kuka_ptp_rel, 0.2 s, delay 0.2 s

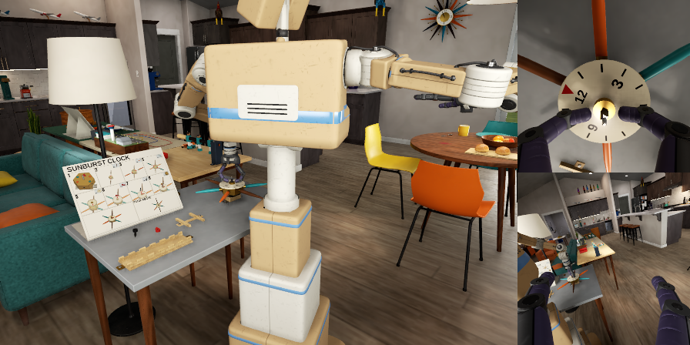R joints 105 123 -100 101 -56 70 144, 235 -452 494, 54 83 -14, 79 -55 -27, 126, tips 0 -74 146, 0 74 147. L joints 41 51 -72 92 -67 -29 -141, 297 357 85, 0 0 -100, 15 -99 0, 31, tips 0 25 130, 0 -22 131. Torso joints 697. Base. Camera -1069 -385 637, 87 38 -31, 40 -92 -2

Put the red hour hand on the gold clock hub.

L: PTP_REL {A1 -7.07, A2 7.79, A3 -0.63, A4 11.82, A5 6.44, A6 -9.56, A7 9.08}
L: GRIP(30.5)
